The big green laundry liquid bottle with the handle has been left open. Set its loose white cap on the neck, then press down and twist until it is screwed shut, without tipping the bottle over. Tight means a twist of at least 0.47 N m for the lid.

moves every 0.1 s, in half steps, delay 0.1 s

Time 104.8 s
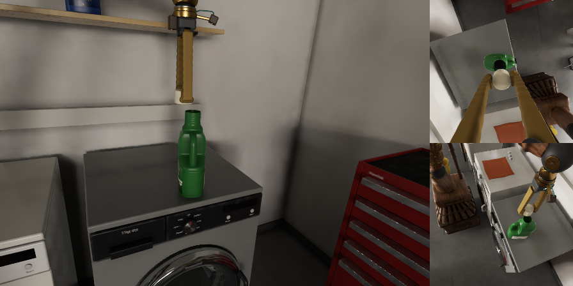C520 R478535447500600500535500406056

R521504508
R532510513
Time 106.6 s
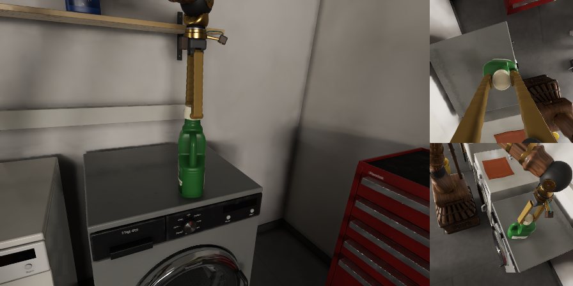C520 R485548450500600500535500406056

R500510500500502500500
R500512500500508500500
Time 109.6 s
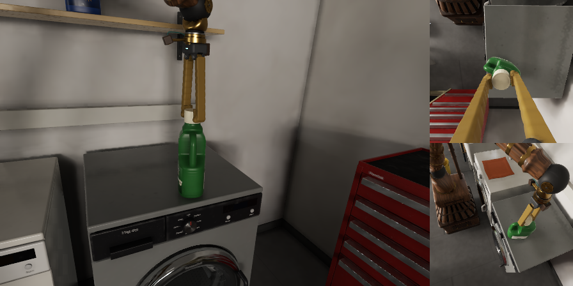C520 R485552450500600501451500587057

R504542500498560502500
R504542500500560500500
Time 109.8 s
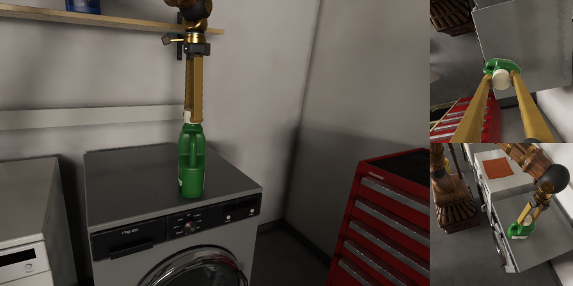C520 R485552450500600500472500596056

R502544500500558500500
R502542500500558502500
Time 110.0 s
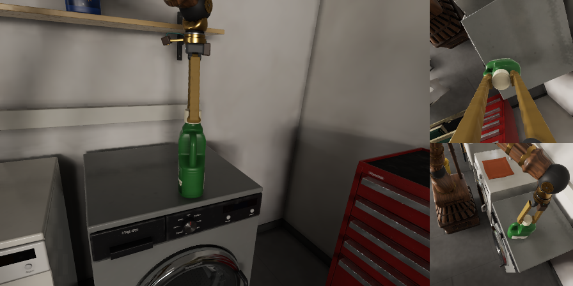C520 R485552450501600500494500600057

R504542500500560502500
R504542500500560502500
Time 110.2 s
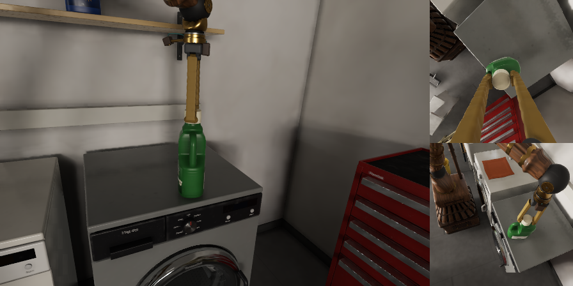C520 R485552450501600500517500599057

R502544500500560502500
R502544500500560500500
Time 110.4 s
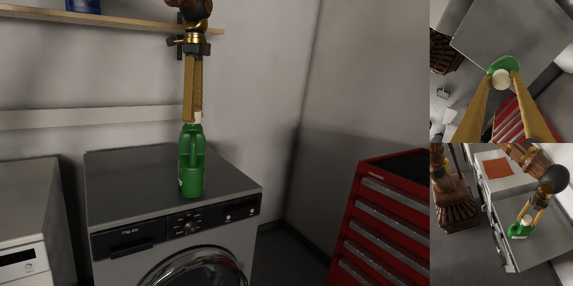C520 R485552450500600500539500592057

R504544500500560502500
R504542500500560502500
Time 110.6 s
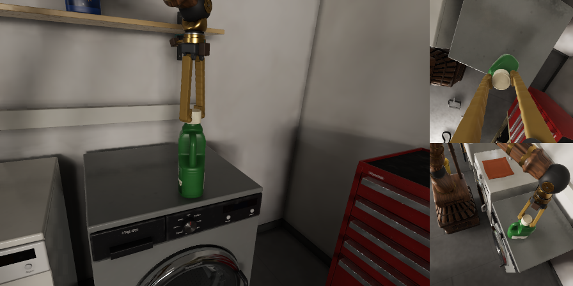C520 R485552450500600500559500581057

R502542500500560500500
R502544500500558500500
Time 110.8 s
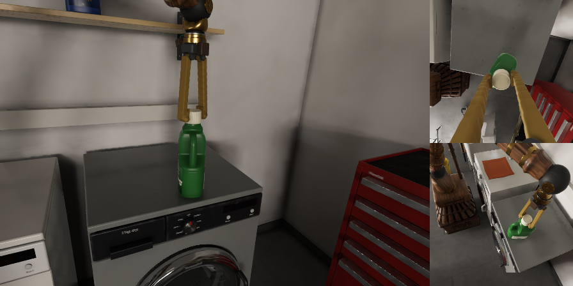C520 R485552450501600500576500566057

R504542500500558502500
R504542500500556502500
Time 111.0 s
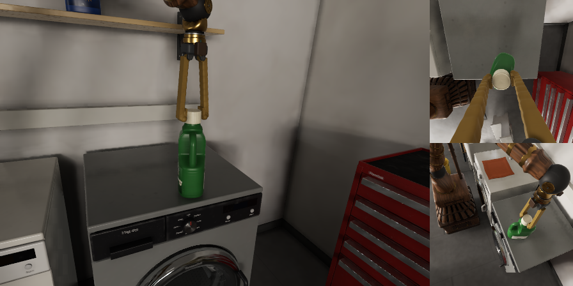C520 R485552450500600499588500548057

R504542500502552500500
R502542498500538500500
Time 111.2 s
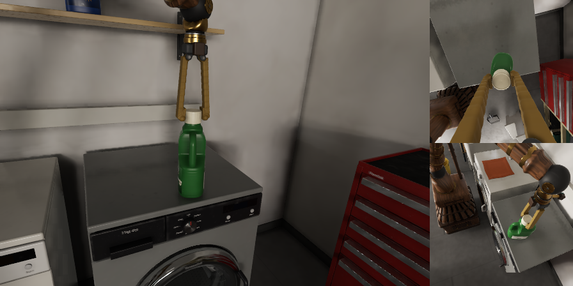C520 R485552451500600500595500530057

R502542498500520500500
hold
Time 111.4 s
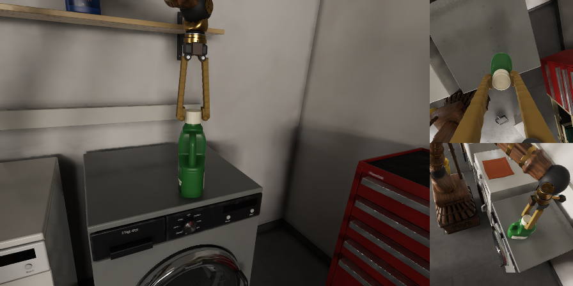C520 R485552451500600500597500524057

hold
R502520498500502500500
R502500498500500500527
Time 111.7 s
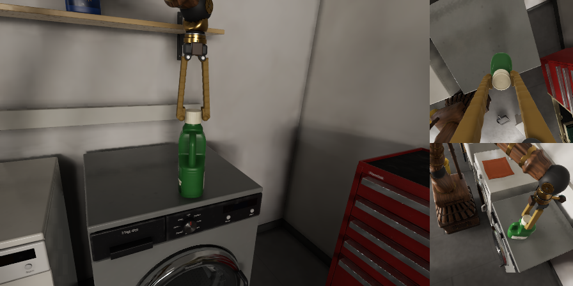C520 R485552451500600500597500523057

R502496498
hold
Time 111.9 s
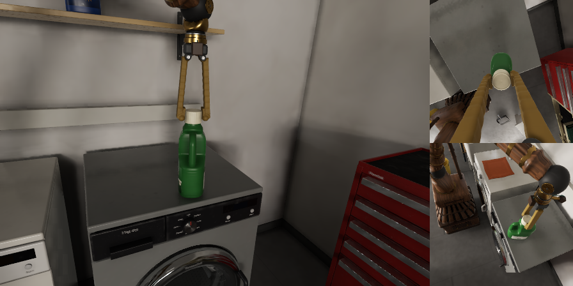C520 R485552450500600500597500524057

hold
hold
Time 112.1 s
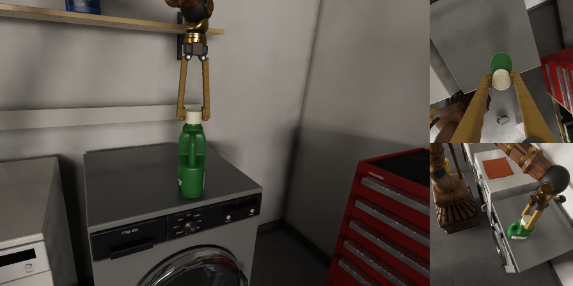C520 R485552450500600500597500523059

hold
hold
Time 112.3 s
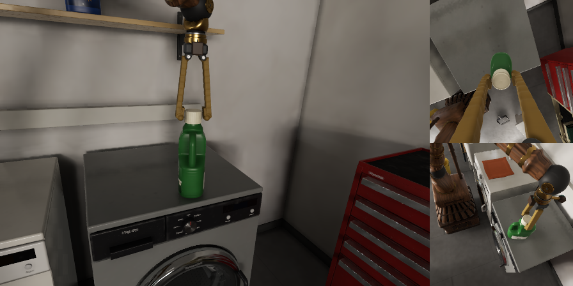C520 R486552450500600500597500523073

R498498500
hold
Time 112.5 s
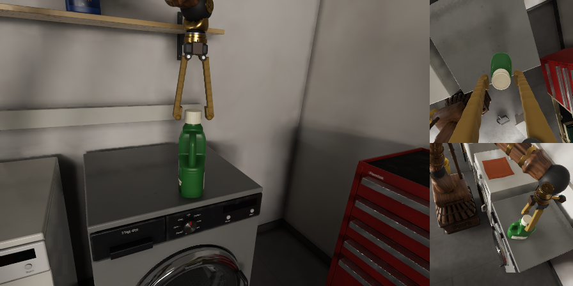C520 R485551450500600500597500523084

hold
R500496500
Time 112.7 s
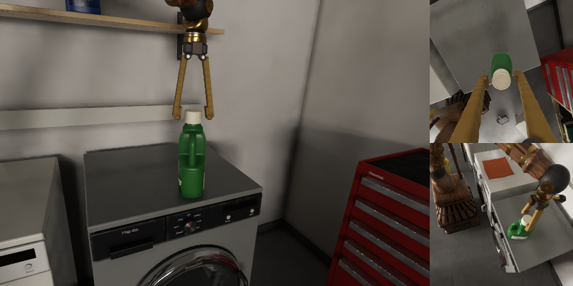C520 R485551450500600500597500523084

R500480500
R500458500
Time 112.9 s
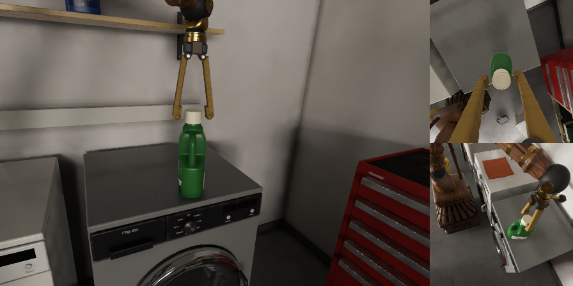C520 R485550450500600500597500523084

R500434500
R500418500
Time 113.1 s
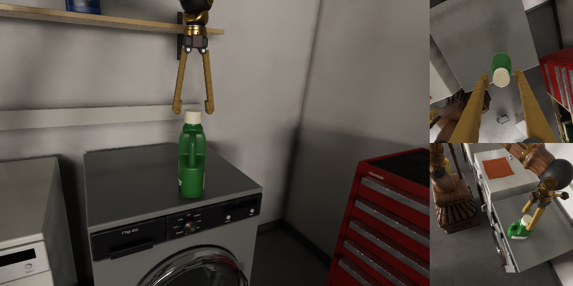C520 R485543450500600500597500523084

R500414500
R500424500
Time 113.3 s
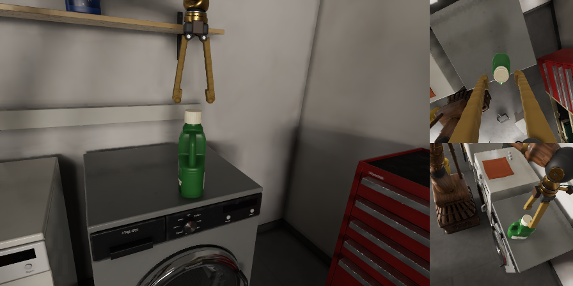C520 R485533451500600500597500523084

R500442498
R500462498
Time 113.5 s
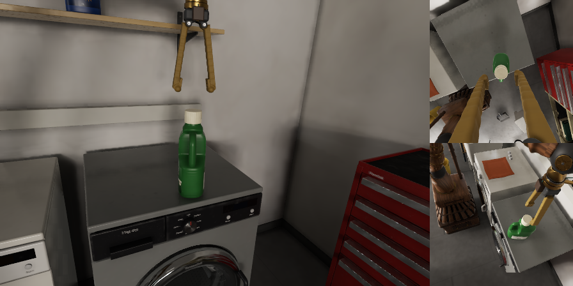C520 R485526450500600500597500523084

R502482500
R500496500
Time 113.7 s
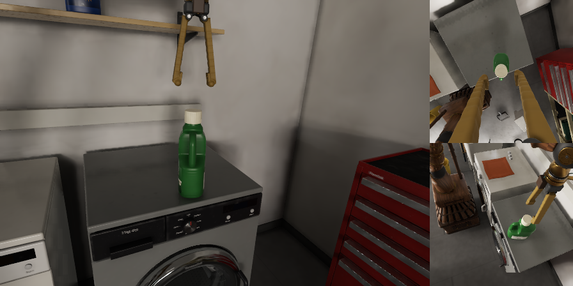C520 R486524450500600500597500523084

R500500500
hold
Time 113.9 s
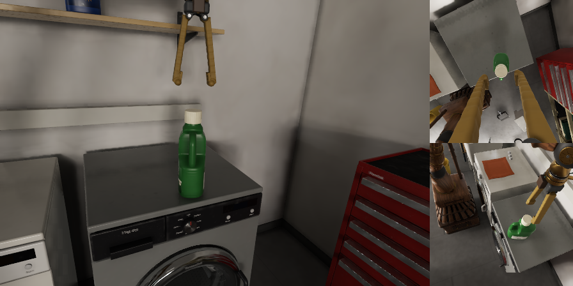C520 R486524450500600500597500523084

hold
hold
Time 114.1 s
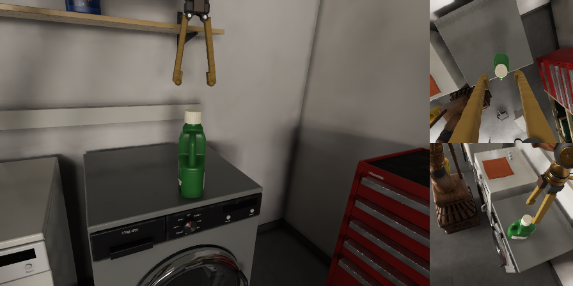C520 R486524450500600500597500523084

hold
hold
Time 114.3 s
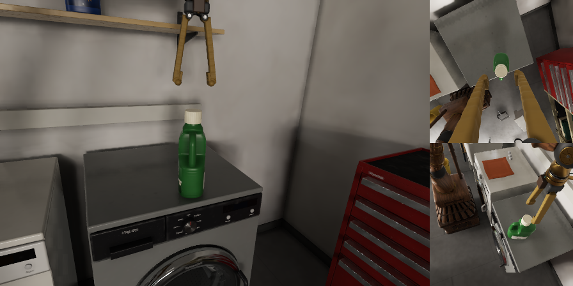C520 R486524450500600500597500523084

hold
hold
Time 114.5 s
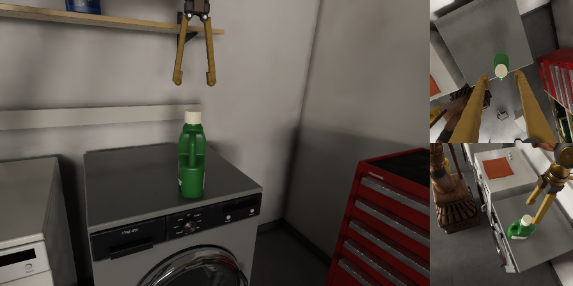C520 R486524450500600500597500523084

done
